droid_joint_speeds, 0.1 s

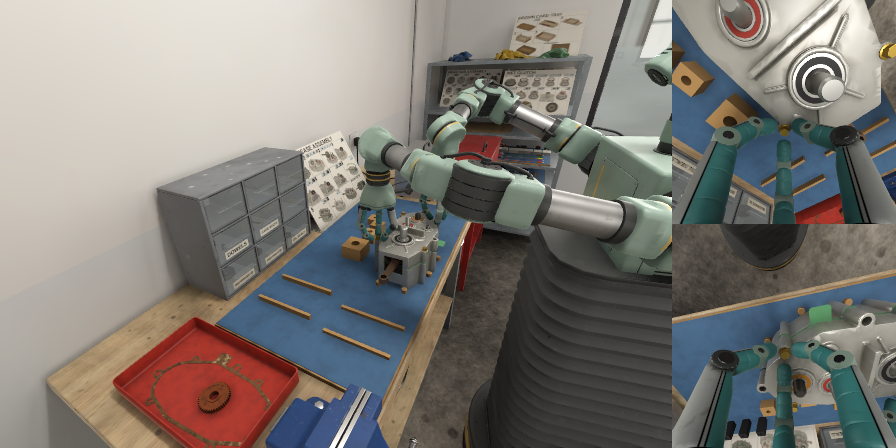R joints 116 23 -109 105 -96 92 -168, 459 -77 133, 0 1 -100, 81 59 0, 21, tips 0 -18 147, 16 9 147, -16 10 147. L joints 102 10 -96 60 -115 113 168, 606 58 132, 0 0 -100, -91 41 0, 21, tips 0 19 146, 16 -9 146, -16 -9 146. Torso joints 354. Base. Camera 461 789 567, 30 -83 -47, -95 -31 -6

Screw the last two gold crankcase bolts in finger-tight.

[0.00, 0.00, 0.00, 0.00, 0.00, 0.00, 0.00, 0.85, 0.000, 0.000, 0.000, 0.000, 0.000, 0.000, 0.000, 0.000, 0.000, 0.00, 0.00, 0.00, 0.00, 0.00, 0.00, 0.00, 0.85, 0.000, 0.000, 0.000, 0.000, 0.000, 0.000, 0.000, 0.000, 0.000, 0.000, 0.000, 0.000, 0.00]
